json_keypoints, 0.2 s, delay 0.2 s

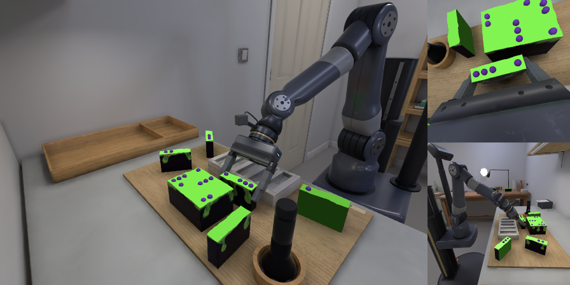R 566 -140 51, 69 1 -72, 1 -100 0, 93. Base. Camera 906 122 354, -65 -65 -40, -70 71 -2
{"arm": {"points": [483.5, -140.1, 138.3, 565.6, -83.1, 51.2, 566.7, -195.9, 51.5]}, "base": [0.0, 0.0, 0.000]}

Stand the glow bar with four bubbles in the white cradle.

{"arm": {"points": [476.6, -139.8, 173.2, 564.7, -96.8, 85.9, 551.9, -202.8, 86.0]}, "base": [-0.1, 0.0, 0.000]}
